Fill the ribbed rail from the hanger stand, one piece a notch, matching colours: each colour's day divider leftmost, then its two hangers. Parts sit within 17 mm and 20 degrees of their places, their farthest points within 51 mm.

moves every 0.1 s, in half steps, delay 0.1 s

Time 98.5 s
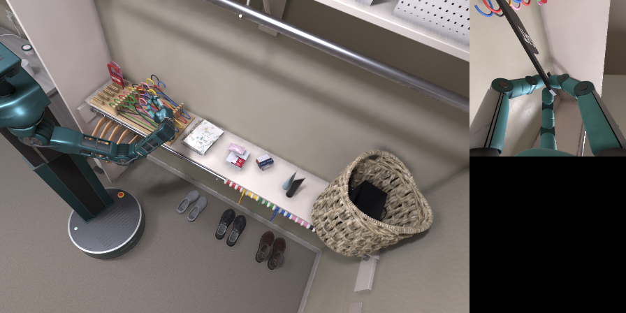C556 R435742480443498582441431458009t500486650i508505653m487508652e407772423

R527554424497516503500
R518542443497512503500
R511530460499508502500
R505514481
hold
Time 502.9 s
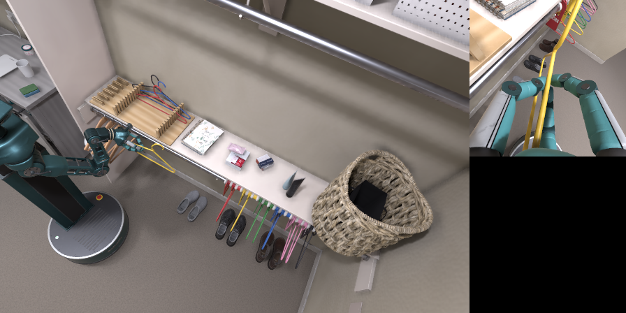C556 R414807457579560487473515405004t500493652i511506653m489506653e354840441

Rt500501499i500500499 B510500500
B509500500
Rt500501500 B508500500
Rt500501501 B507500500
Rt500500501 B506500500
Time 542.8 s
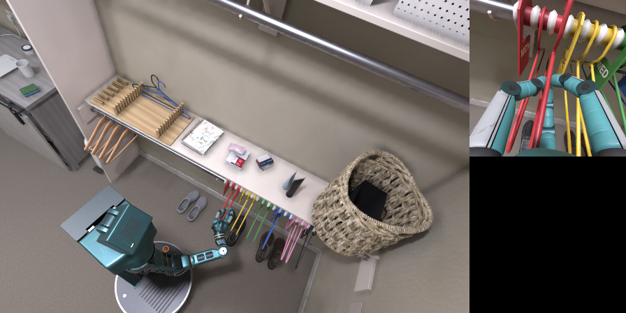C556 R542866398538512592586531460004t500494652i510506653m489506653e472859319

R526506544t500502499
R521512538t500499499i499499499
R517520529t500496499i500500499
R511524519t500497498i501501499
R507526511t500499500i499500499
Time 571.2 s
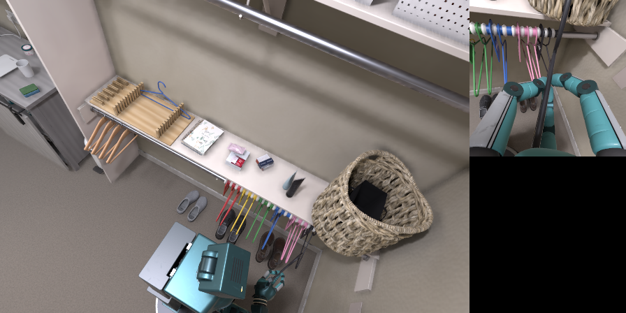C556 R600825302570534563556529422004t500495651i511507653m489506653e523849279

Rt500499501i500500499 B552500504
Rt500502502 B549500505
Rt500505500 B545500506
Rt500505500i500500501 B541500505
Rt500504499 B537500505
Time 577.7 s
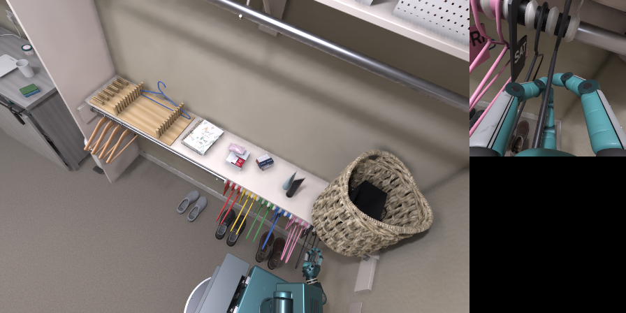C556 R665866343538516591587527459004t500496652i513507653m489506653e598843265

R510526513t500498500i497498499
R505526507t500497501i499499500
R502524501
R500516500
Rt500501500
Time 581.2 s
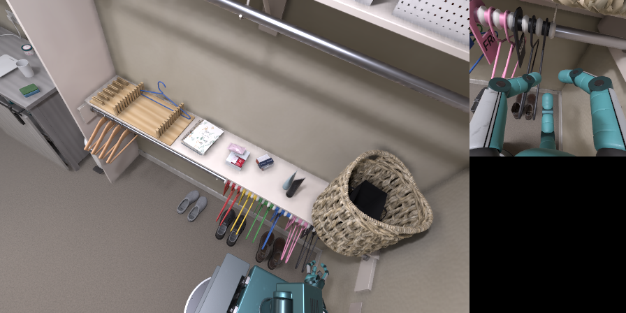C556 R656844318544542579575532442033t500480652i523513652m477514653e582848258

R477396515484520520500
R480406525486520517500
R486430524492516514500
R489454520497510510500
R495478509
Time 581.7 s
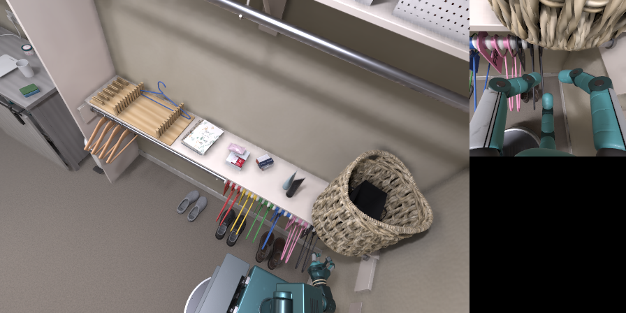C556 R651819321548560563557533425033t500480652i523513652m477514653e596844263

R497492503500502503500
hold
R500500500500500500500
hold
B498500500
B494500499
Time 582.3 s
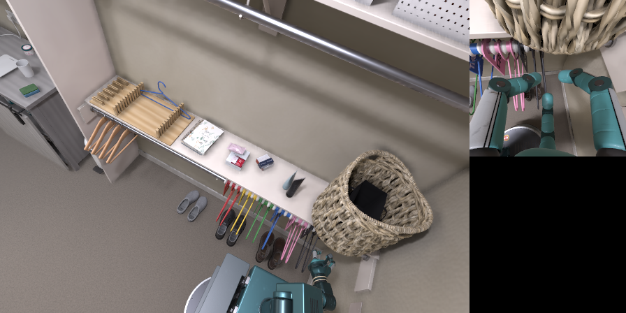C556 R651816322548562562555534424033t500480652i523513652m477514653e599843264

B490500499
B486500499
B482500498
B477500497
B473500497
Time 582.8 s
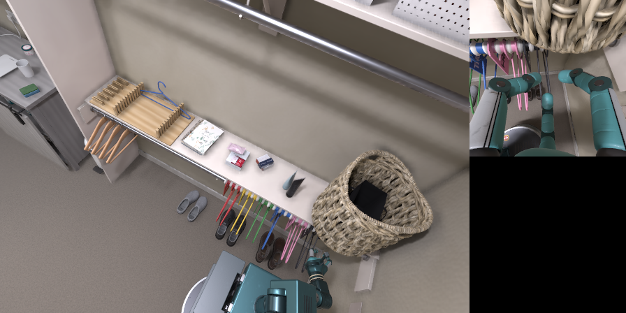C556 R646817324548562562555534423033t500480652i523513652m477514653e594843267

B469500497
B465500497
B461500496
B458500495
B455500495
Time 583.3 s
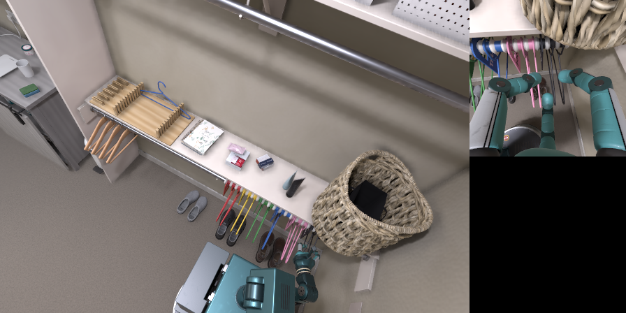C556 R632817331549562561554534423033t500480652i523513652m477514653e579843273

B451500495
B447500495
B444500494
B442501493
B439501493
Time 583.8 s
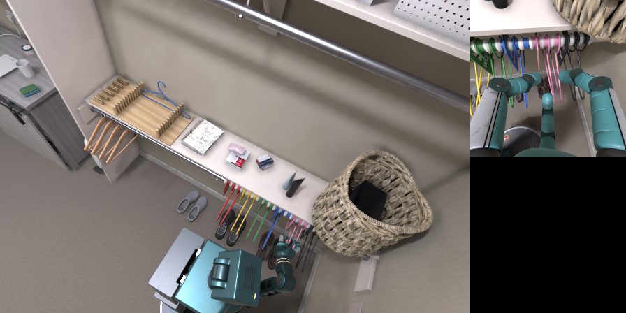C556 R610817340550562561552534422033t500480652i523513652m477514653e556843284

B436501494
B433500496
B431500494
B429500493
B427501492
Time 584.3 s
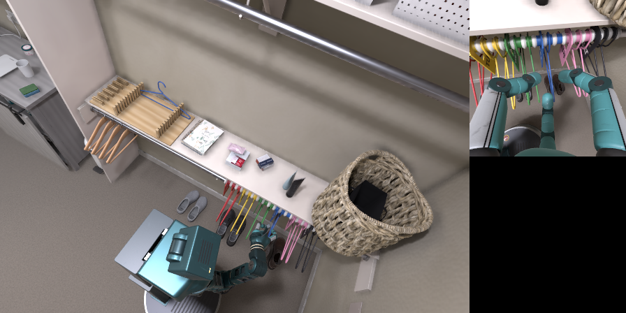C556 R581817354551562559551534421033t500480652i523513652m477514653e526843299

B426501492
B424501493
B423501494
B421501493
B421501493
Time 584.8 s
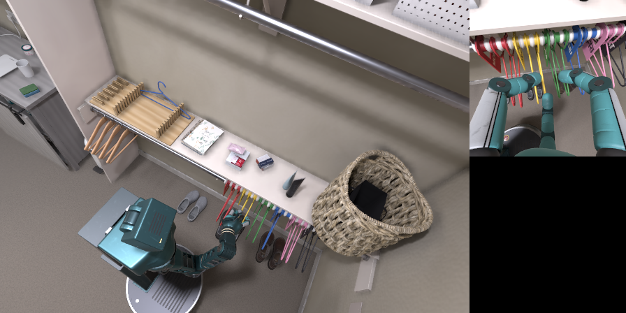C556 R549817370553562558548534419033t500480652i523513652m477514653e492843317

B420500493
B420500493
B419501492
B420501491
B420501493
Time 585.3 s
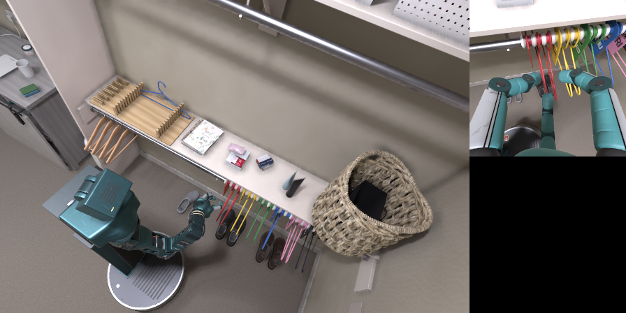C556 R518817387554562557546534418033t500480652i523513652m477514653e457843337

B421500493
B422501493
B423501492
B424501492
B425500494
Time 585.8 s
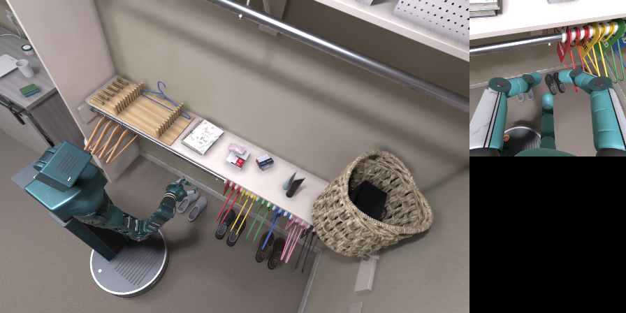C556 R482816407556562555543534417033t500480652i523513652m477514653e422843357

B427500494
B429500493
B431501492
B433501493
B436501494
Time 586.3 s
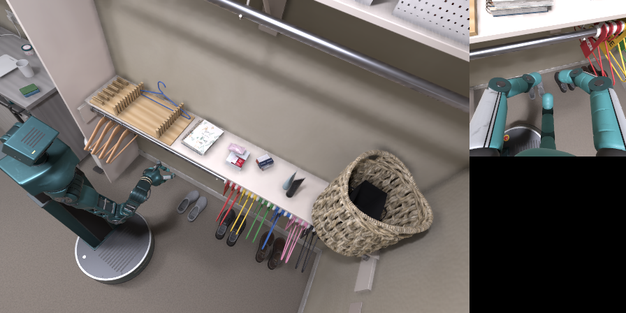C556 R452816426558562553541534416033t500480652i523513652m477514653e391843377

B439500495
B441500495
B444500495
B447500494
B450500494
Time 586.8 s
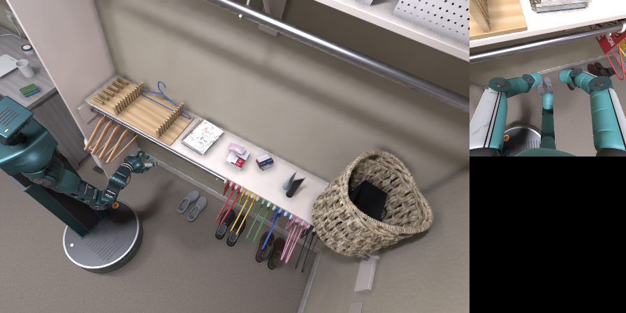C556 R427816442559562552540534415033t500480652i523513652m477514653e365843395

B454500495
B458500495
B461500496
B465500496
B469500497
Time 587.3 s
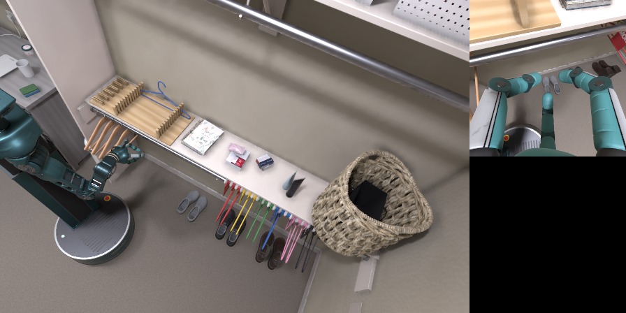C556 R409816454560562551538534414033t500480652i523513652m477514653e346843408

B473500497
B477500497
B481500498
B485500498
B489500499
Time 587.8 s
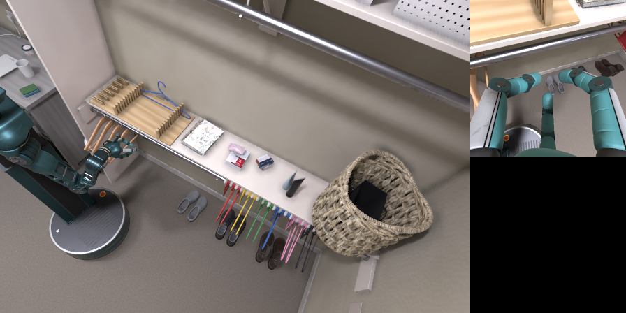C556 R399816461560562551537534414033t500480652i523513652m477514653e336843416

B494500499
hold
hold
hold
hold
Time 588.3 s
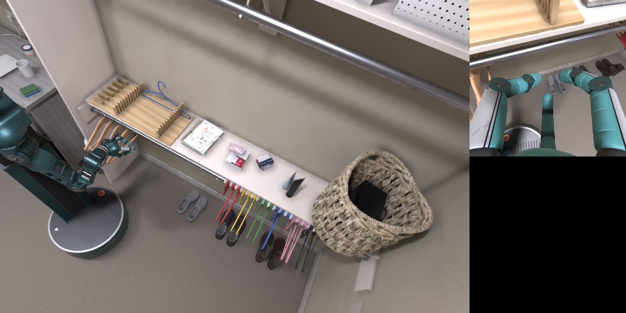C556 R396816463560562550537534414033t500480652i523513652m477514653e333843417

hold
R503490515497502503500
R511476532493506505500
R516460554491510508500
R515446571491512511500
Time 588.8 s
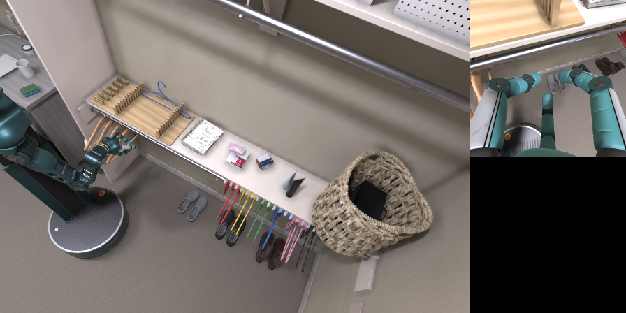C556 R397815465560563549536534413033t500480652i523513652m477514653e337841420

R512436584493516512500
R510434590496518512500
R508436596498520512500
R506440597498520512500
R507446600498520512500
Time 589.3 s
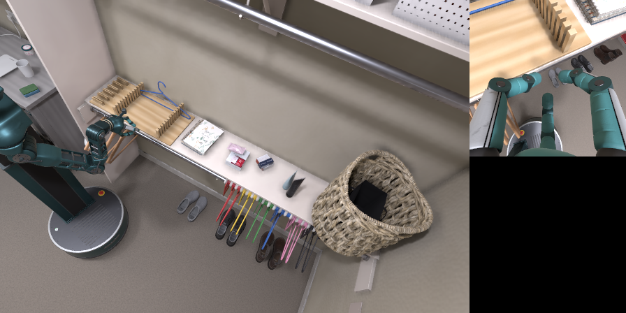C556 R400800486559573536519531407033t500480652i523513652m477514653e354826441

R510454603500520510500
R510464606501520508500
R510472608502520507500
R512478610501520506500
R513482611501520506500
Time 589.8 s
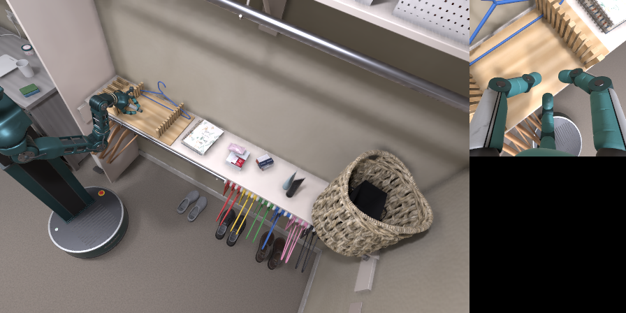C556 R402789513556579525498531405033t500480652i523513652m477514653e353810466

R513486611502520504500
R513492611502518501500
R511496611502518501500
R511498611503520500500
R511506601503518497500
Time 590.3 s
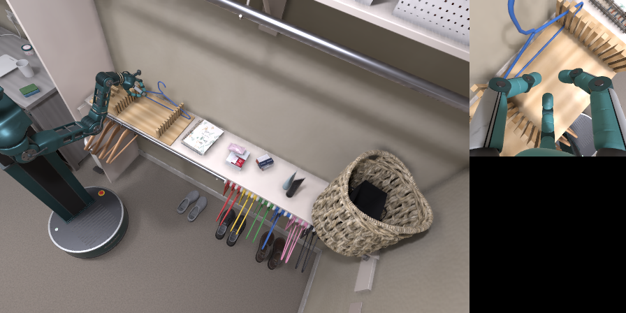C556 R405785542556582515480530407033t500480652i523513652m477514653e346795482

R511516586501514496500
R515526551
R520530516
R518524497
hold
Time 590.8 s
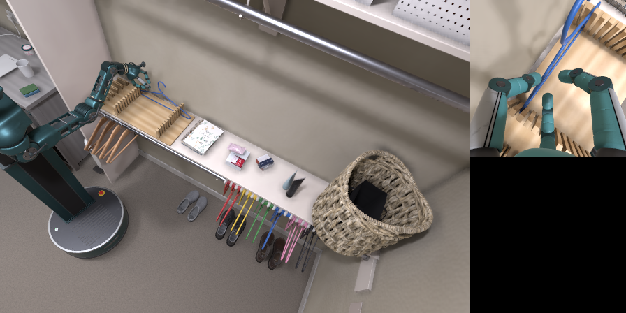C556 R408789560558581509471531409033t500480652i523513652m477514653e342783489

hold
hold
R507514501
R516526500
R522540498
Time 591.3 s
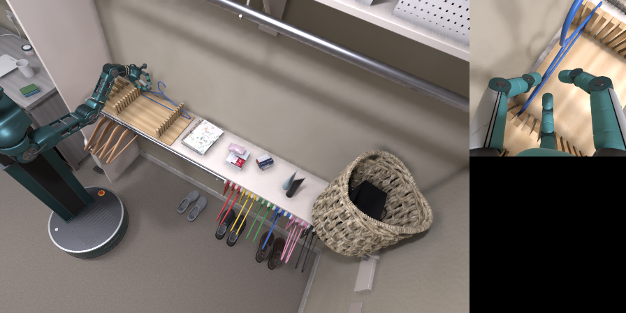C556 R409790559558581510471532410033t500480652i523513652m477514653e343784489

R525544497
R525544497
R523536500
R519528502
R517522504
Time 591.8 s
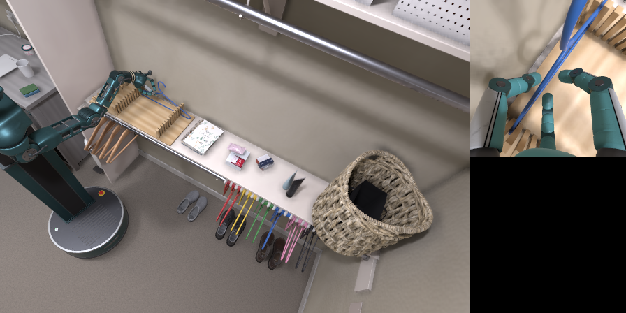C556 R415801559558581509471531409033t500480652i523513652m477514653e345787486

R515518504
R513514503
R509510502
hold
hold
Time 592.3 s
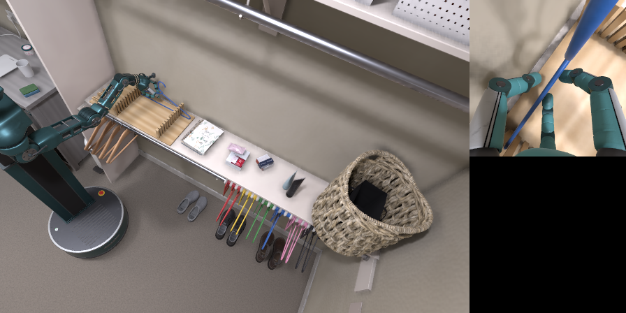C556 R419806560558581509471531409033t500480652i523513652m477514653e346786486

hold
R497500500
hold
R497498500
hold
hold
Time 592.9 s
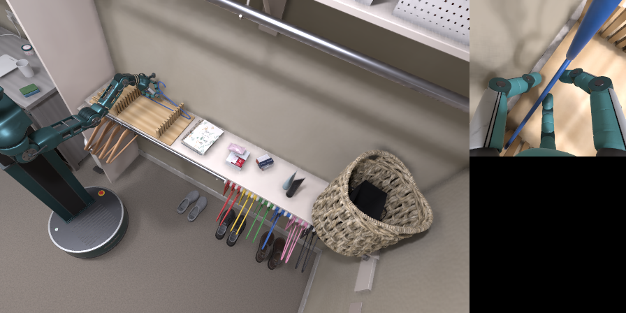C556 R418806560558581510471531410033t500480652i523513652m477514653e346786486

hold
Rt500506501i496498501m504498501
hold
Rt500506501i496498501m504498501
Rt500509498i496498501m504498501
Ri496498501m505497500
